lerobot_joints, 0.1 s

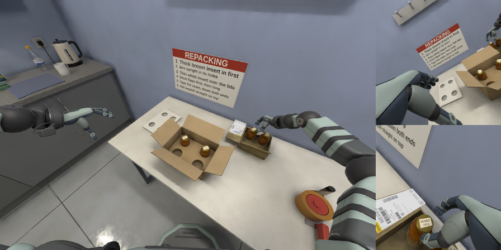R joints 94 54 77 63 40 -5 -54, 652 -389 108, 9 34 -94, 96 -28 0, 51, tips 13 8 105, 20 71 105, 6 72 106, -8 34 55. L joints 155 90 55 109 63 -25 -71, 450 337 300, 10 -42 -90, -91 33 -25, 81, tips 13 10 103, 18 -89 104, 3 -89 105, -11 -90 102. Torso joints 713. Base. Head 2 46. Camera 135 3 647, 69 3 -72, 4 -100 0
{"right_j1.pos": 93.9, "right_j2.pos": 54.1, "right_j3.pos": 76.5, "right_j4.pos": 62.6, "right_j5.pos": 40.1, "right_j6.pos": -5.3, "right_j7.pos": -53.7, "right_grip.pos": 64, "right_thumb_x.pos": 13.0, "right_thumb_y.pos": 7.6, "right_thumb_z.pos": 104.5, "right_index_x.pos": 19.9, "right_index_y.pos": 71.3, "right_index_z.pos": 105.4, "right_middle_x.pos": 5.6, "right_middle_y.pos": 71.7, "right_middle_z.pos": 105.6, "right_ring_x.pos": -8.3, "right_ring_y.pos": 34.1, "right_ring_z.pos": 55.2, "left_j1.pos": 155.4, "left_j2.pos": 89.7, "left_j3.pos": 54.8, "left_j4.pos": 108.7, "left_j5.pos": 62.5, "left_j6.pos": -24.6, "left_j7.pos": -70.8, "left_grip.pos": 100, "left_thumb_x.pos": 12.6, "left_thumb_y.pos": 10.3, "left_thumb_z.pos": 103.3, "left_index_x.pos": 17.8, "left_index_y.pos": -89.0, "left_index_z.pos": 104.3, "left_middle_x.pos": 3.4, "left_middle_y.pos": -89.5, "left_middle_z.pos": 105.3, "left_ring_x.pos": -10.6, "left_ring_y.pos": -90.1, "left_ring_z.pos": 102.1, "t1.pos": 712.8, "forward.pos": 0.0, "left.pos": 0.0, "turn_left.pos": 0.0, "pan.pos": 2.2, "tilt.pos": 45.9}

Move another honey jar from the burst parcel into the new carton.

{"right_j1.pos": 93.1, "right_j2.pos": 54.1, "right_j3.pos": 78.1, "right_j4.pos": 62.4, "right_j5.pos": 40.7, "right_j6.pos": -4.9, "right_j7.pos": -54.5, "right_grip.pos": 64, "right_thumb_x.pos": 13.1, "right_thumb_y.pos": 7.3, "right_thumb_z.pos": 104.5, "right_index_x.pos": 19.8, "right_index_y.pos": 71.4, "right_index_z.pos": 105.4, "right_middle_x.pos": 5.5, "right_middle_y.pos": 71.9, "right_middle_z.pos": 105.7, "right_ring_x.pos": -8.3, "right_ring_y.pos": 34.1, "right_ring_z.pos": 54.5, "left_j1.pos": 155.3, "left_j2.pos": 89.7, "left_j3.pos": 54.8, "left_j4.pos": 108.7, "left_j5.pos": 62.5, "left_j6.pos": -24.6, "left_j7.pos": -70.8, "left_grip.pos": 100, "left_thumb_x.pos": 12.6, "left_thumb_y.pos": 10.3, "left_thumb_z.pos": 103.3, "left_index_x.pos": 17.8, "left_index_y.pos": -89.0, "left_index_z.pos": 104.3, "left_middle_x.pos": 3.4, "left_middle_y.pos": -89.5, "left_middle_z.pos": 105.3, "left_ring_x.pos": -10.6, "left_ring_y.pos": -90.1, "left_ring_z.pos": 102.1, "t1.pos": 713.1, "forward.pos": 0.0, "left.pos": 0.1, "turn_left.pos": 0.0, "pan.pos": 2.3, "tilt.pos": 46.0}
